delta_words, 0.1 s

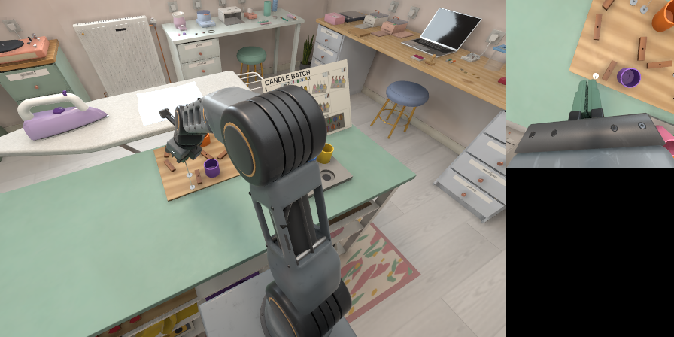R -220 502 506, -39 88 25, 54 0 84, 2. Base. Head -26 48. Camera 687, 0 74 67, 100 0 0

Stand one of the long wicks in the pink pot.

R right 52 up 4 away 9 cw 1 close 2 B500500500
